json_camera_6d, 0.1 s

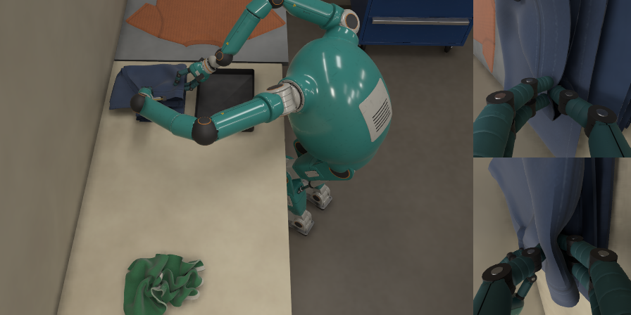R -238 -299 2151, -80 39 45, 60 54 60, 1, tips 0 -10 147, 12 7 148, -12 9 148. L -353 -243 2111, -3 -21 98, 3 98 21, 0, tips 0 6 147, 12 -6 147, -12 -9 148. Base. Camera 1651, 0 -58 -81
{"right": {"position": [-0.238, -0.299, 2.151], "rotation": [0.003, -0.746, 0.666, 0.596, 0.536, 0.598], "gripper": 0.001, "thumb": [0.000, -0.010, 0.147], "index": [0.012, 0.007, 0.148], "middle": [-0.012, 0.009, 0.148]}, "left": {"position": [-0.353, -0.243, 2.111], "rotation": [0.999, -0.038, 0.021, 0.033, 0.977, 0.211], "gripper": 0.000, "thumb": [0.000, 0.006, 0.147], "index": [0.012, -0.006, 0.147], "middle": [-0.012, -0.009, 0.148]}, "base": [0.000, 0.000, 0.000]}

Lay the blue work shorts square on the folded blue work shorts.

{"right": {"position": [-0.238, -0.294, 2.149], "rotation": [0.003, -0.759, 0.651, 0.596, 0.524, 0.608], "gripper": 0.000, "thumb": [0.000, -0.001, 0.143], "index": [0.012, -0.001, 0.145], "middle": [-0.012, 0.002, 0.145]}, "left": {"position": [-0.354, -0.238, 2.111], "rotation": [0.999, -0.038, 0.022, 0.033, 0.977, 0.211], "gripper": 0.000, "thumb": [0.000, -0.008, 0.140], "index": [0.012, 0.002, 0.143], "middle": [-0.012, 0.002, 0.143]}, "base": [0.000, 0.000, 0.000]}
